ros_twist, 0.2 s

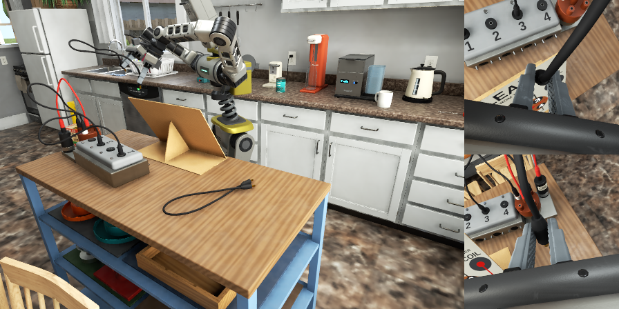R 487 -137 1277, 76 19 -62, 24 -97 0, 17. L 462 137 1243, 54 -13 -83, -24 -97 0, 17. Base. Camera 686 1481 1471, -39 -82 -41, -89 45 -3

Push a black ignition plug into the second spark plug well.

right_twist: {linear: {x: 0.000, y: 0.000, z: 0.000}, angular: {x: 0.00, y: 0.00, z: 0.00}}
right_gripper: {position: 0.000}
left_twist: {linear: {x: 0.000, y: 0.000, z: 0.000}, angular: {x: 0.00, y: 0.00, z: 0.00}}
left_gripper: {position: 0.000}
cmd_vel: {linear: {x: -0.011, y: 0.000}, angular: {z: 0.00}}
